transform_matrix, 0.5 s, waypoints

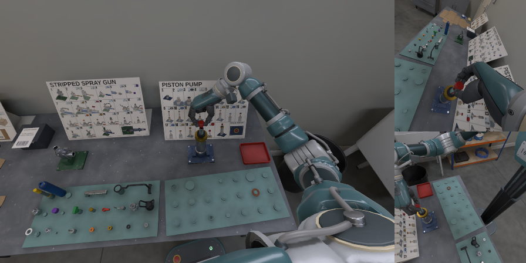R 513 -143 256, -20 7 -98, 37 93 -1, 15, tips 15 32 124, 24 62 125, 5 64 125, -10 41 57, -22 41 52. Base. Head -15 55. Camera 123 -23 783, 55 -15 -82, -26 -97 0
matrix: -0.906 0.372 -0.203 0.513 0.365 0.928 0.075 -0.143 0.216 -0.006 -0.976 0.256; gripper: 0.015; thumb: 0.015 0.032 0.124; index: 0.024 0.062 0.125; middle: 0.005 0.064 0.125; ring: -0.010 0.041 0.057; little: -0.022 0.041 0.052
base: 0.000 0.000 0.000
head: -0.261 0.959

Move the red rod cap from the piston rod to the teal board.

matrix: -0.905 0.373 -0.204 0.512 0.365 0.928 0.074 -0.143 0.217 -0.007 -0.976 0.269; gripper: 0.001; thumb: 0.017 0.051 0.118; index: 0.022 0.052 0.122; middle: 0.006 0.053 0.121; ring: -0.011 0.042 0.056; little: -0.022 0.042 0.051
head: -0.260 0.959
